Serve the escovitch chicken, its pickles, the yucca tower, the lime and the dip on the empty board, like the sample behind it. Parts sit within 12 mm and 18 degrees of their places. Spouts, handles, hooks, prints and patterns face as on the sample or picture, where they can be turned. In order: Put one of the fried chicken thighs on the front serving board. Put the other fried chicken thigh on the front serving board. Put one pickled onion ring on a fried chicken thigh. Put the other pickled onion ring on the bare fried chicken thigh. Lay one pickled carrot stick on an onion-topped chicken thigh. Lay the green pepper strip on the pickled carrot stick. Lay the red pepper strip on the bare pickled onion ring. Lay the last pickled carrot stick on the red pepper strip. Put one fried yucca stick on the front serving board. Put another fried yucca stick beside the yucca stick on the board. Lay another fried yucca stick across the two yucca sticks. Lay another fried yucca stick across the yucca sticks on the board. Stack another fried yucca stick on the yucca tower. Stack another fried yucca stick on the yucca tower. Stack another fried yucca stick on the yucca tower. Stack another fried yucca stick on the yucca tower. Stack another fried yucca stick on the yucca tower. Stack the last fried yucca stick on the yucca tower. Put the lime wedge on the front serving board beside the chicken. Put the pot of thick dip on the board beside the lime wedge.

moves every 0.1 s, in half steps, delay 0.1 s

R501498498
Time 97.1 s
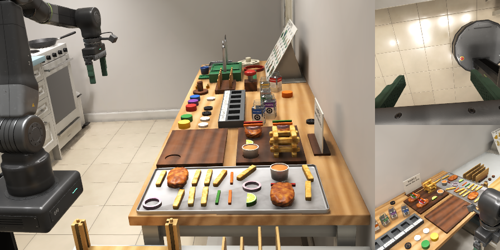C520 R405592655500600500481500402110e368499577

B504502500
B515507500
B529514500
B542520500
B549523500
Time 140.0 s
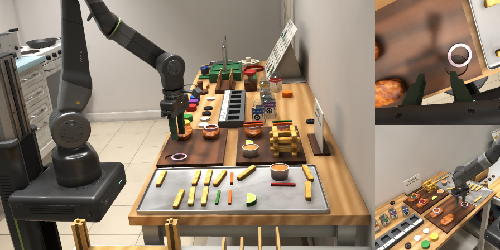C520 R481627580500600499457499410041e420499571

hold
R501500498502500501497
hold
R498500499500500500497
hold
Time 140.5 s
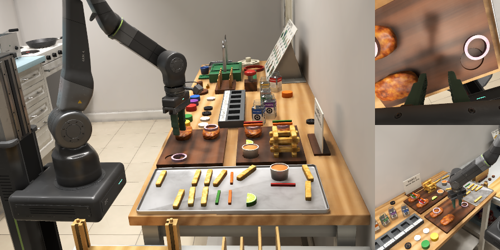C520 R481627584500600500457500410032e421499572

R500498500500500500497
hold
R499500497500500500497
R499500497
R498498499500500500497
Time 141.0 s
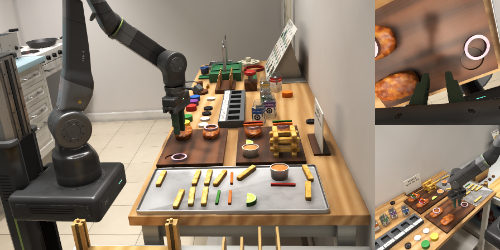C520 R481627584500600499457499410026e421499572

R500486500
R499470496500500500497
R498452474
R494438448500500500497
R493442424
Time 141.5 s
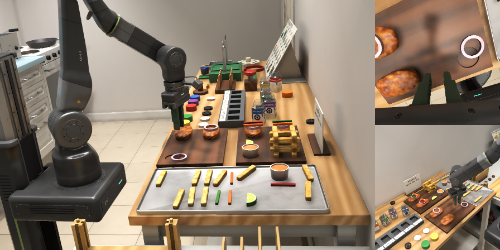C520 R481619580500600499457499410017e413497567

R492456407500500500497
R495470399500500500500
R496480396500500500497
R492490394
R488498395498500499497
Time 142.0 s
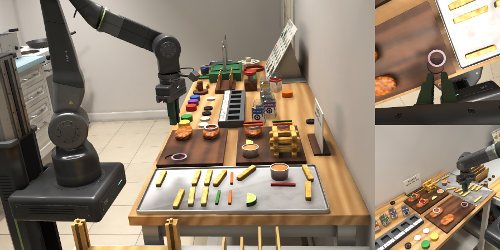C520 R480610555500600501457501410011e405497561

R489508400
R492516409497500501497
R494520433
R498522461500500500500
R499516485
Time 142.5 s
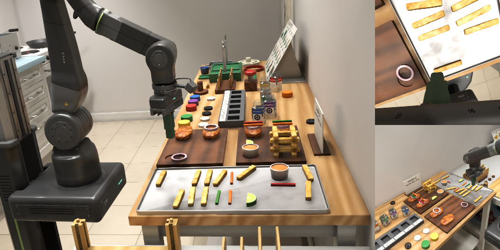C520 R478613533500600500457500410000e410497559

hold
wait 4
R500500500
hold
hold
R500500500500500500540
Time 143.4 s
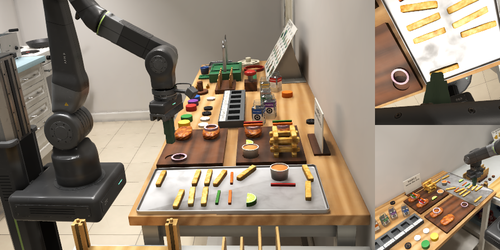C520 R478614532500600500457500410000e411497558

R500500500500500500540
R500500500500500500540
R498500499500500500540
R497500501500500500529
hold
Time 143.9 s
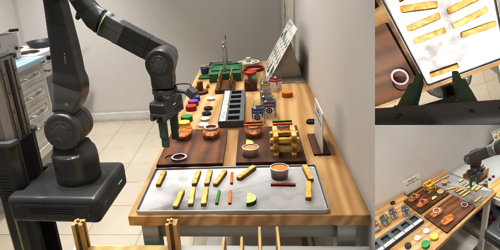C520 R477614532500600500457500410058e411497558

R500498500
R499488502
R500474506
R502474532
R507486563
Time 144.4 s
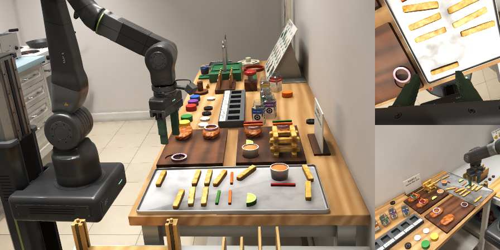C520 R478610534500600500457500410058e408497559

R509512583
R509536589
R509558583
R507572574
R505582554
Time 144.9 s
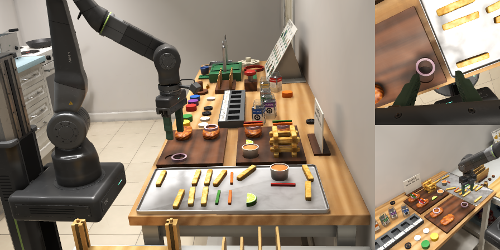C520 R480621556500600500457500410058e415498563

R503582537
R500566519
R499544508
R499522502
hold
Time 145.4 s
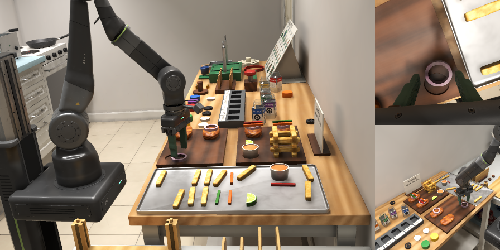C520 R481636561500600500457500410058e429501567

hold
hold
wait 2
R498508499
R498518499
R498522499
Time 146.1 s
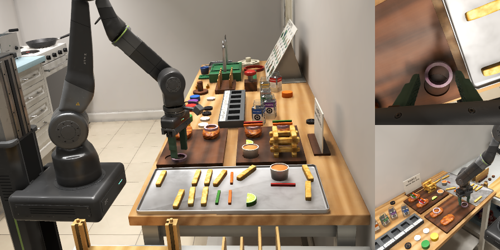C520 R481637561500600500457500410058e431502567

R498518499
R500510500
hold
hold
hold
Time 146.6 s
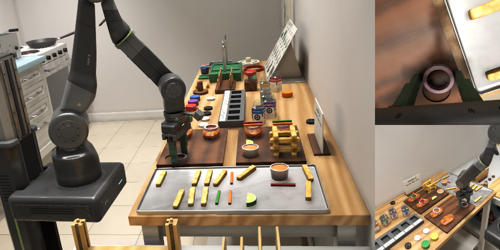C520 R481641561500600500457500410058e434503568

R498500499500500500497
R498500499500500500496
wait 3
R498498499500500500497
hold
R500500500500500500497
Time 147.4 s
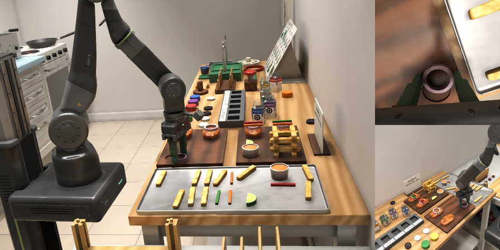C520 R481640561500600500457500410051e433502568

R500500500
hold
R498492499
R499476502
R500458519500500500497
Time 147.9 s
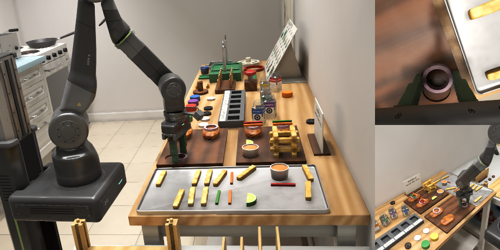C520 R481639561500600500457500410049e431502567

R501444549500500500509
R502448577500500500497
R505462594
R504478602
R506490605
